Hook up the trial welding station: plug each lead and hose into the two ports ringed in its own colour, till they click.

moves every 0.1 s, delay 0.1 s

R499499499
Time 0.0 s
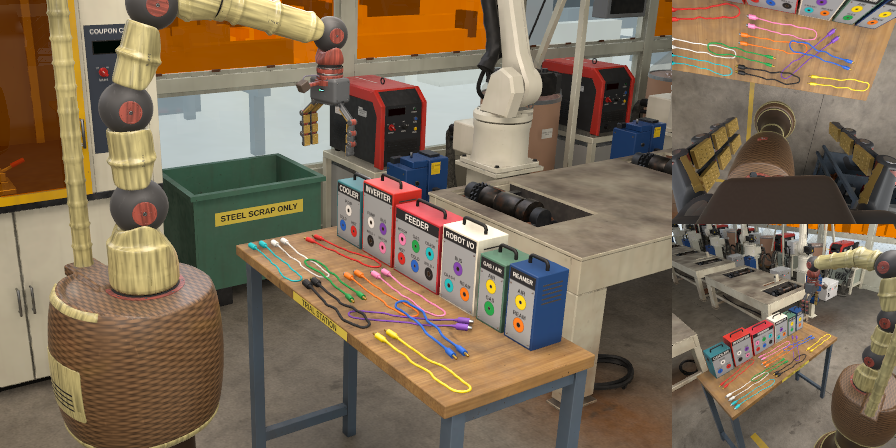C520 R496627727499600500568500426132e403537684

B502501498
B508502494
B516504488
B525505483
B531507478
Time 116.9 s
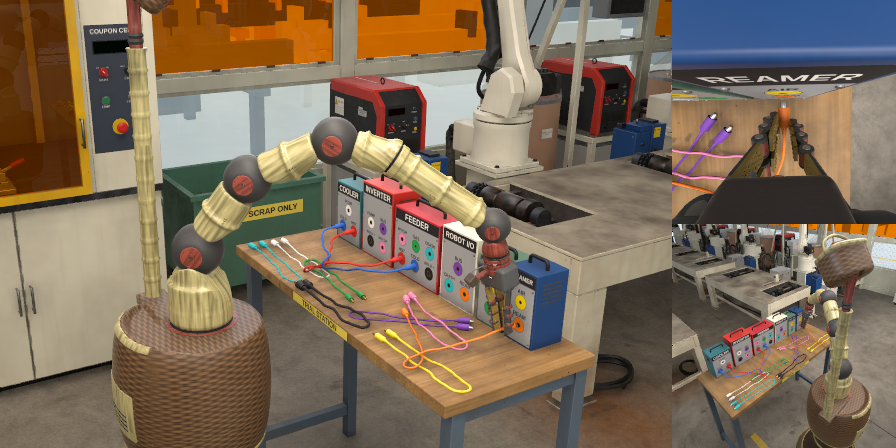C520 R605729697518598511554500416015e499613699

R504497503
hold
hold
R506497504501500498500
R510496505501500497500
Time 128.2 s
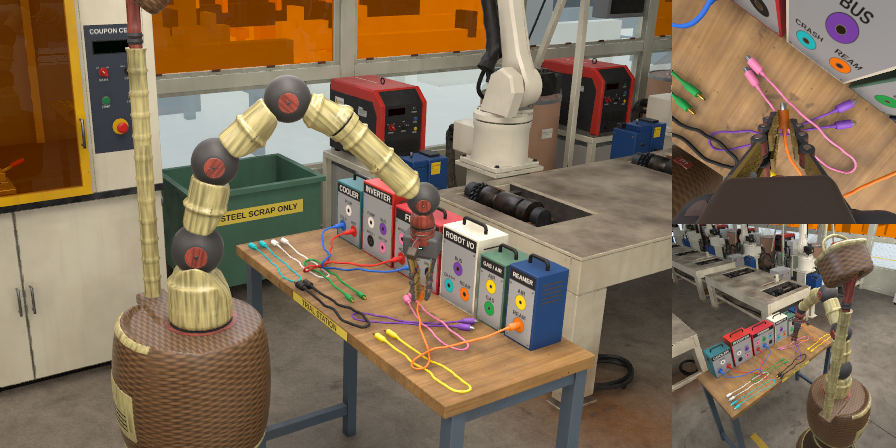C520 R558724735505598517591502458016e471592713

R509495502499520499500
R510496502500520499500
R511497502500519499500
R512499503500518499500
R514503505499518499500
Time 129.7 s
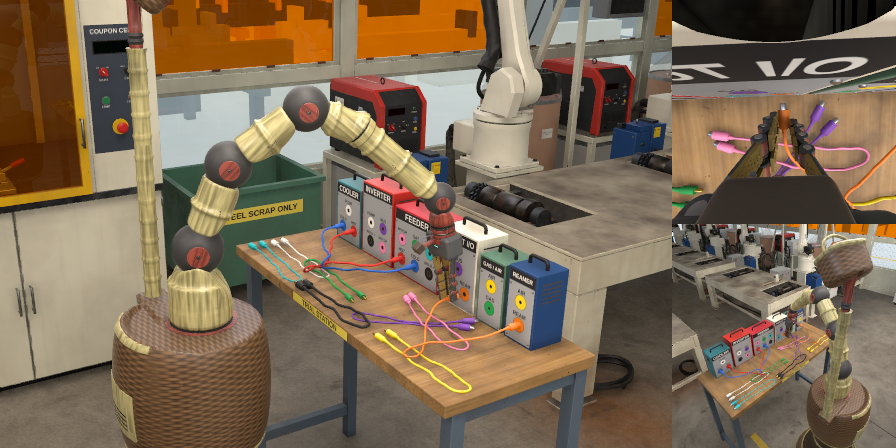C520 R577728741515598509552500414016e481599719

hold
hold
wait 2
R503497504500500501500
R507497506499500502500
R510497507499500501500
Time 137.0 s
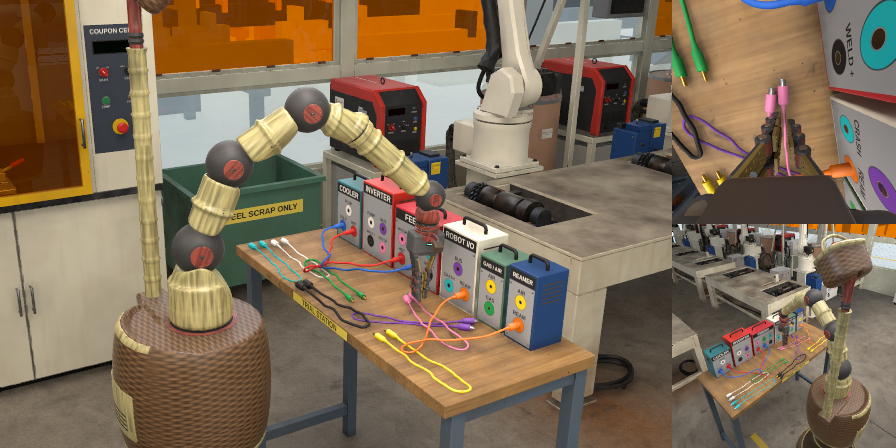C520 R558734755495600500594505533009e481601728

R499503500
R500509500
R500513500
R500511500
R504506501
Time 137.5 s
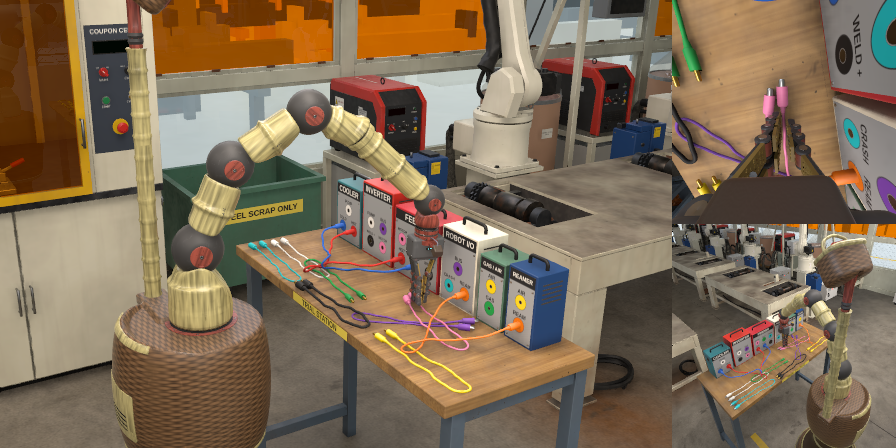C520 R558738755495600500594505533009e482603729

R508501503
R512498504
R511498504500500500510
R507493502
R502488501501500500517
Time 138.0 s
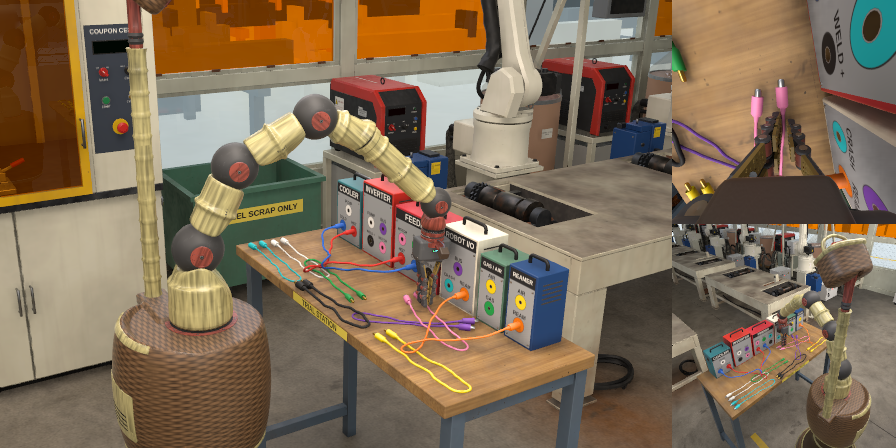C520 R563739757495600500594505533009e486606730

R497486504503500501500
R495488508506500502500
R495491514510500504500
R495494516512501505500
R496497511509501503500
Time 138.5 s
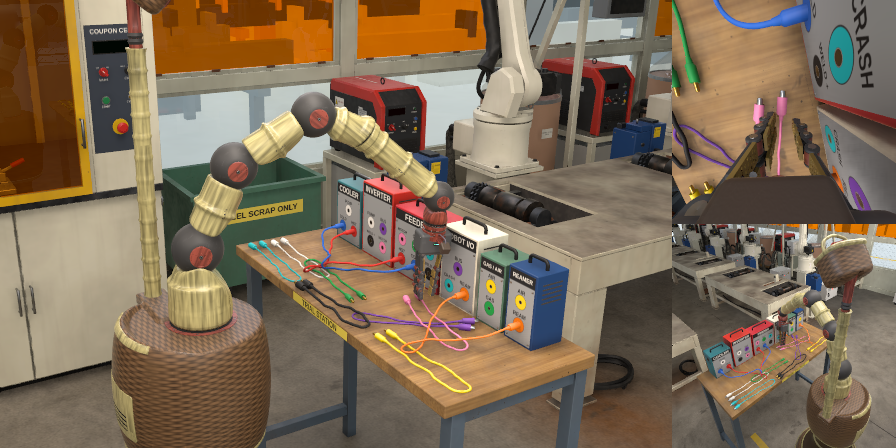C520 R562734761491599510594505534026e485605729

hold
hold
hold
hold
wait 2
R496503499500505500500
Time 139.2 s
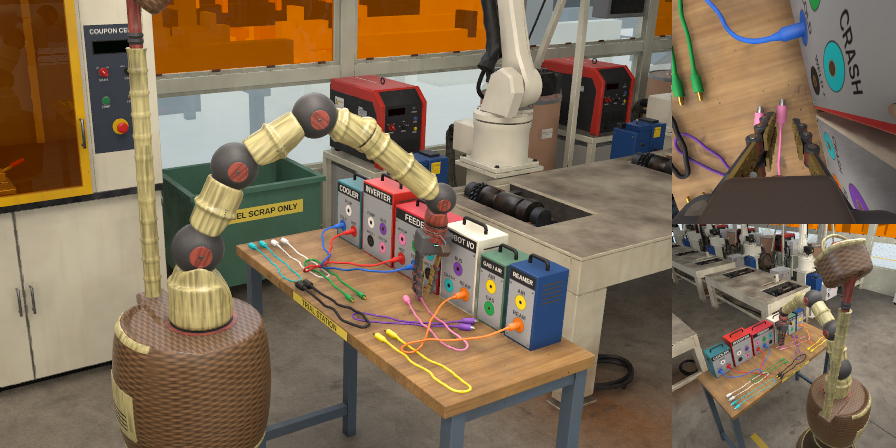C520 R562734763490598516594505533026e486605728

R494509498500510500500
R494513499500509500500
R497512501
R498508502
hold
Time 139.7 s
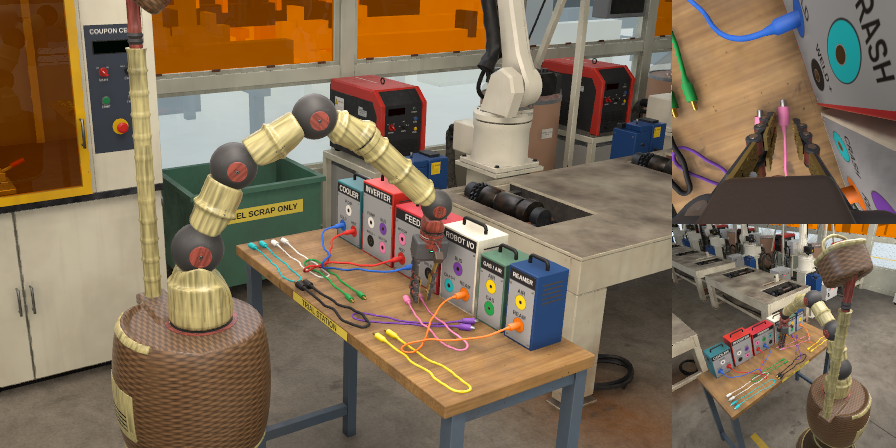C520 R560739763491598517597505523026e486606728

R499500500500500500474
hold
hold
hold
R500500500501500499500
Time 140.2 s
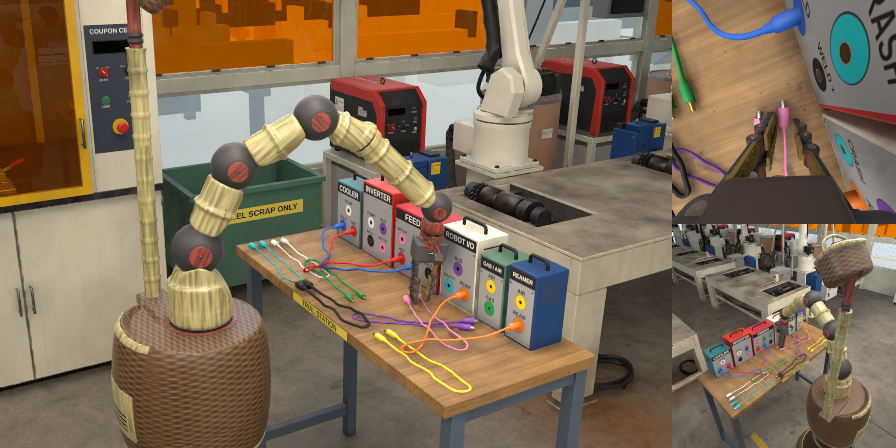C520 R560739763490598516597506523023e487606728

hold
R499499500
hold
hold
hold
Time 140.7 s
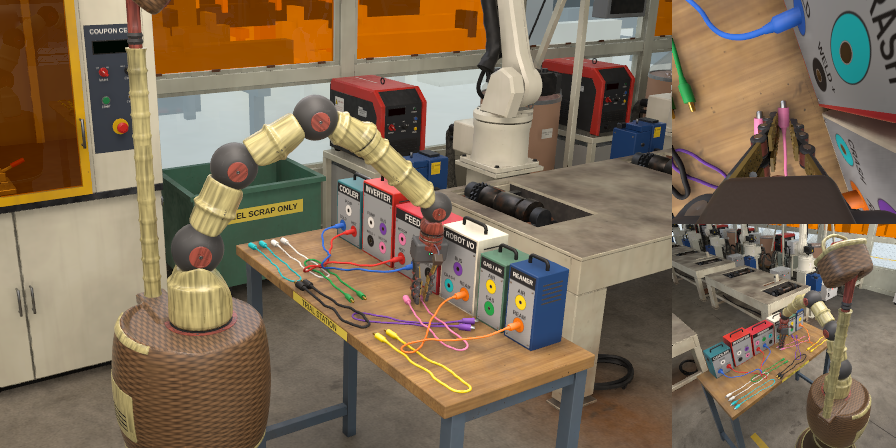C520 R560739763491598517597505523016e486606728

R500497500
R501487498
R502476496
R501468494
R500469494
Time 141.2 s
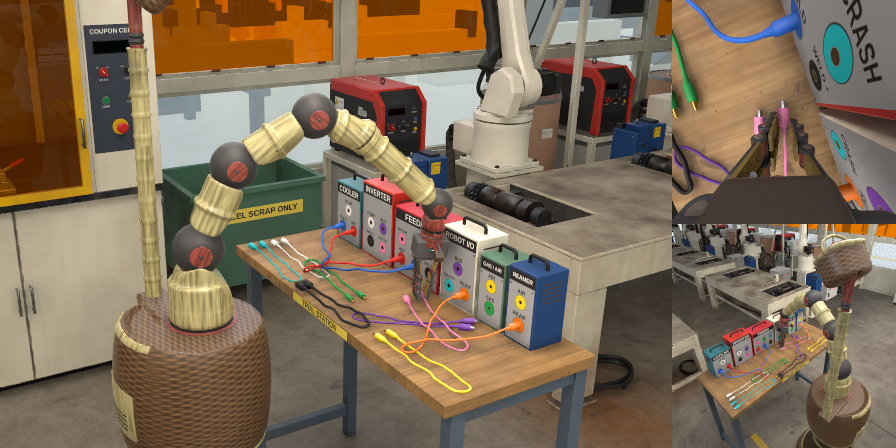C520 R561735763491598517597504523016e485604727

R501480497
R501492499
hold
hold
hold
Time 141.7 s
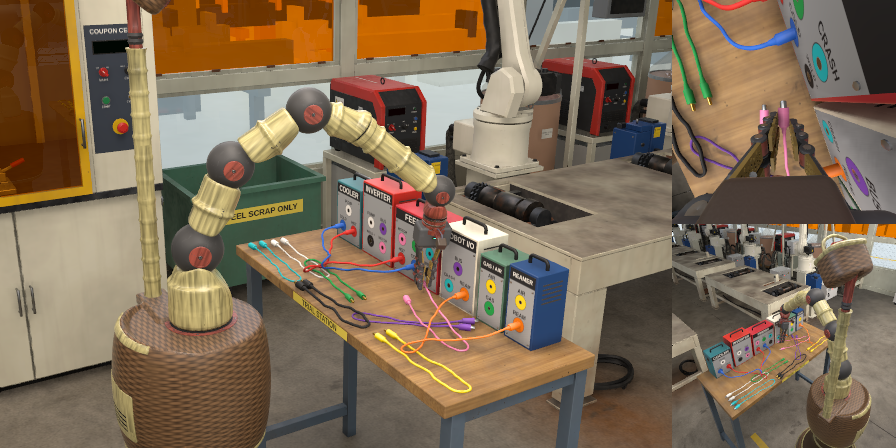C520 R561728761491598517597505523016e482601726

R494495503500503500500
R489492507500506500500
R484489513500509499500
R480487517500512499500
R475485523500516499500
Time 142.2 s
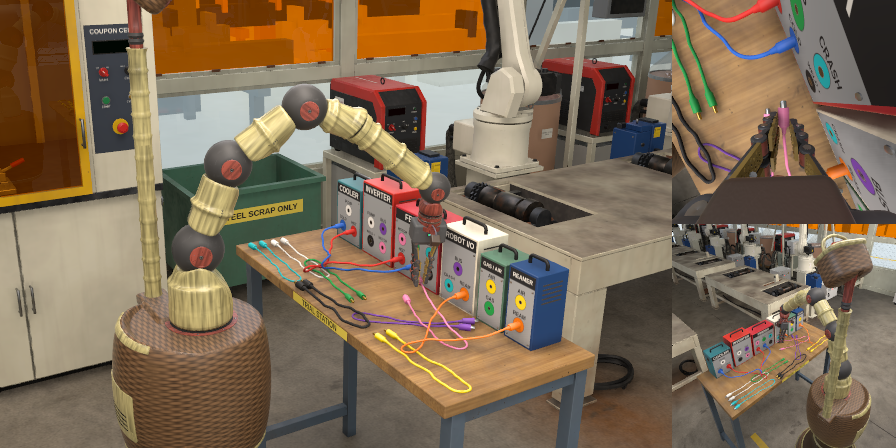C520 R558725764493598518599504516016e478599726

R472485527500519500500
R470487530500520500500
R472489532500520500500
R473492533500520500500
R473494535500521500500
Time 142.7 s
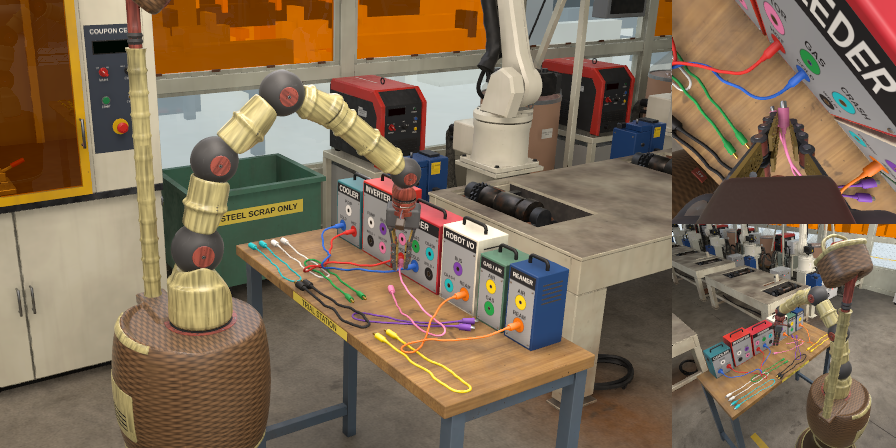C520 R545719778500598518599503483016e465591730

R474496536500521500500
R474498536500520500500
R474498536501520500500
R474499536501521500500
R474500535500521500500
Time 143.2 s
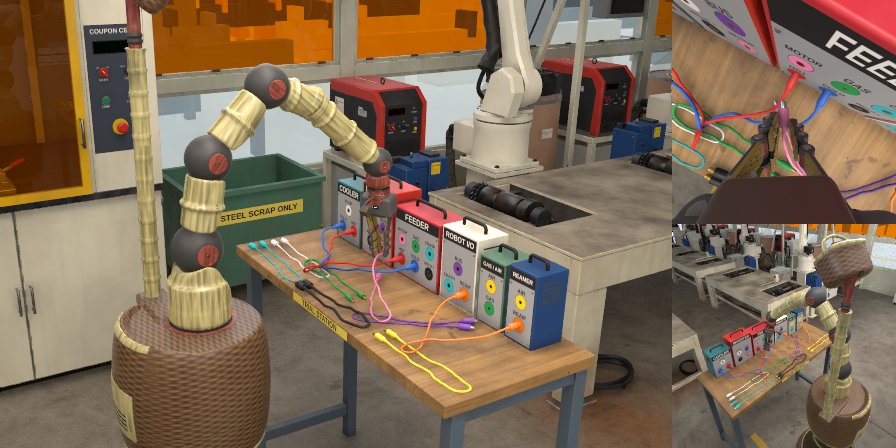C520 R530718799508599515584501446016e455589737

R475503534500520500500
R478507534500519500500
R482510533500518500500
R490512529501515500500
R497513525501512500500
